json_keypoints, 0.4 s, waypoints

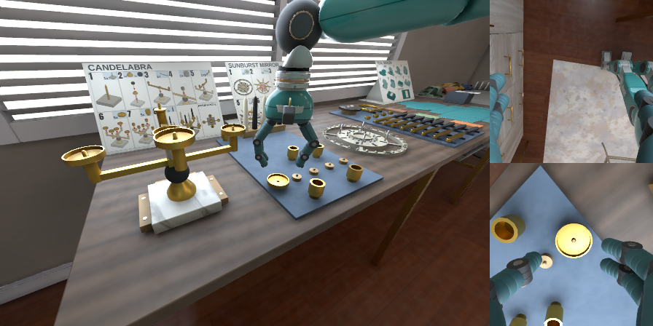R 427 -315 83, 0 1 -100, 69 73 1, 60, tips 0 -39 145, 12 38 147, -12 38 147. L 221 468 396, 0 0 -100, 0 -100 0, 126, tips 0 75 145, 12 -74 147, -12 -74 147. Base. Head -34 30. Camera 182 -51 276, 72 -48 -50, -56 -83 0
{"right": {"points": [427.1, -316.1, 202.9, 399.6, -344.3, 82.6, 454.8, -285.8, 83.2], "thumb": [0.0, -39.3, 145.1], "index": [11.5, 38.4, 146.5], "middle": [-11.5, 38.0, 146.6]}, "left": {"points": [220.6, 468.0, 516.4, 221.0, 395.0, 396.4, 220.8, 541.1, 396.4], "thumb": [0.0, 75.1, 145.4], "index": [11.5, -74.1, 146.5], "middle": [-11.5, -74.1, 146.5]}, "base": [0.0, 0.0, 0.000], "head": [-0.592, 0.523]}

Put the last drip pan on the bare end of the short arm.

{"right": {"points": [429.3, -316.5, 150.1, 400.7, -344.0, 29.9, 458.3, -287.0, 30.4], "thumb": [0.0, -39.6, 145.1], "index": [11.5, 39.2, 146.6], "middle": [-11.5, 38.9, 146.6]}, "left": {"points": [220.7, 468.2, 516.3, 221.0, 395.1, 396.3, 220.7, 541.2, 396.3]}, "base": [0.0, -0.2, 0.000]}
